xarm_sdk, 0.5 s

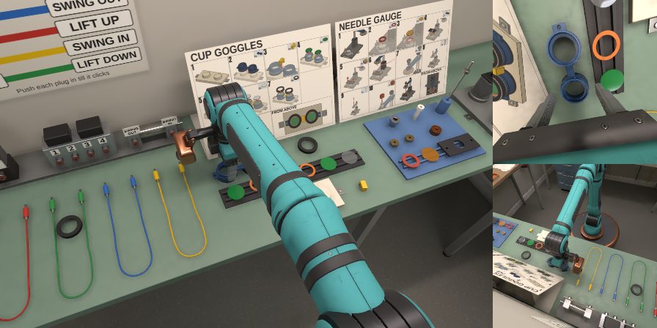R 708 39 46, 0 1 -100, -100 -6 0, 74. Camera 152 186 821, 56 -21 -80, -30 -95 3
arm.set_servo_cartesian([708.1, 39.4, 45.9, 179.8, 0.3, -86.6])
arm.set_gripper_position(572)

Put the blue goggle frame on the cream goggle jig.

arm.set_servo_cartesian([707.5, 39.4, 21.7, 179.9, 0.1, -86.2])
